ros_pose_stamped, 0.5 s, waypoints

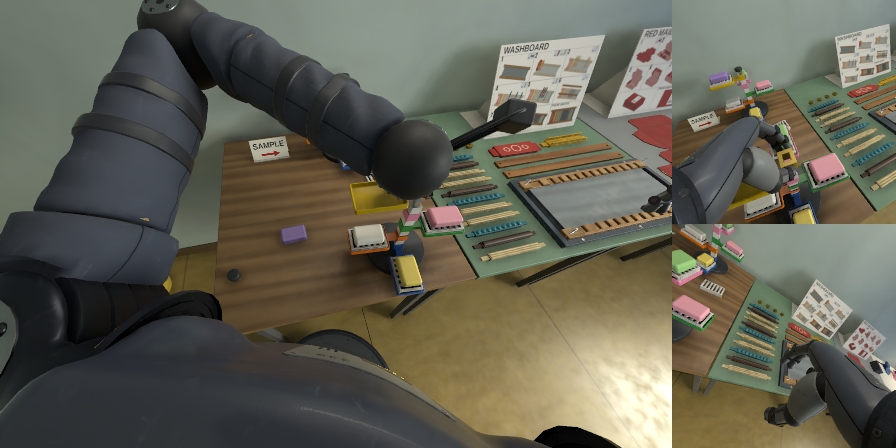R 429 -401 1100, 0 0 -100, 97 25 0, 70, tips 15 4 125, 23 89 126, 6 89 125, -10 40 66, -22 39 59. L 436 -45 1064, 21 -43 -88, -90 -44 1, 20, tips 15 -30 124, 24 -65 125, 7 -65 125, -10 -43 56, -22 -42 51. Base. Head 18 57. Camera 116 21 1377, 51 17 -84, 31 -95 0
right_pose: {position: {x: 0.4293, y: -0.4006, z: 1.1000}, orientation: {x: 0.611, y: 0.792, z: 0.000, w: 0.003}}
right_gripper: {position: 0.0698}
right_thumb: {thumb_x: 0.0153, thumb_y: 0.0044, thumb_z: 0.1246}
right_index: {index_x: 0.0234, index_y: 0.0892, index_z: 0.1256}
right_middle: {middle_x: 0.0064, middle_y: 0.0890, middle_z: 0.1255}
right_ring: {ring_x: -0.0099, ring_y: 0.0404, ring_z: 0.0662}
right_little: {little_x: -0.0216, little_y: 0.0388, little_z: 0.0595}
left_pose: {position: {x: 0.4363, y: -0.0454, z: 1.0638}, orientation: {x: 0.823, y: -0.510, z: 0.209, w: 0.134}}
left_gripper: {position: 0.0202}
left_thumb: {thumb_x: 0.0152, thumb_y: -0.0299, thumb_z: 0.1239}
left_index: {index_x: 0.0242, index_y: -0.0647, index_z: 0.1251}
left_middle: {middle_x: 0.0070, middle_y: -0.0653, middle_z: 0.1252}
left_ring: {ring_x: -0.0101, ring_y: -0.0430, ring_z: 0.0559}
left_little: {little_x: -0.0221, little_y: -0.0419, little_z: 0.0510}
base: {forward: 0.0000, left: 0.0000, turn_left: 0.000}
head: {pan: 0.314, tilt: 1.001}

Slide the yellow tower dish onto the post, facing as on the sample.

right_pose: {position: {x: 0.4294, y: -0.4005, z: 1.0997}, orientation: {x: 0.610, y: 0.792, z: 0.000, w: 0.003}}
right_index: {index_x: 0.0233, index_y: 0.0894, index_z: 0.1256}
right_middle: {middle_x: 0.0063, middle_y: 0.0884, middle_z: 0.1255}
right_ring: {ring_x: -0.0099, ring_y: 0.0405, ring_z: 0.0660}
right_little: {little_x: -0.0214, little_y: 0.0387, little_z: 0.0596}
left_pose: {position: {x: 0.4363, y: -0.0450, z: 1.0349}, orientation: {x: 0.824, y: -0.511, z: 0.207, w: 0.134}}
left_gripper: {position: 0.0052}
left_thumb: {thumb_x: 0.0188, thumb_y: -0.0571, thumb_z: 0.1137}
left_index: {index_x: 0.0218, index_y: -0.0496, index_z: 0.1202}
left_middle: {middle_x: 0.0059, middle_y: -0.0516, middle_z: 0.1192}
left_ring: {ring_x: -0.0104, ring_y: -0.0424, ring_z: 0.0561}
left_little: {little_x: -0.0215, little_y: -0.0414, little_z: 0.0514}
base: {forward: -0.0002, left: 0.0000, turn_left: 0.000}
